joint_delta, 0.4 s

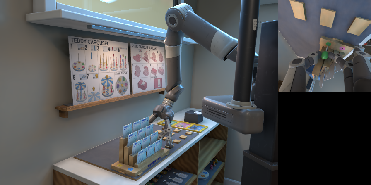R joints -45 50 -31 121 -79 -66 -82, 421 268 83, -19 50 -85, -69 -68 -24, 18, tips 0 -21 175, 30 102 174, 0 20 178, -30 94 176. Torso joints 802. Base. Camera -671 697 478, 94 -30 -14, -30 -95 3

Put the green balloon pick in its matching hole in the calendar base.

R500500500500501501499511t500494500i500508495m500506500r500507496 B500500500
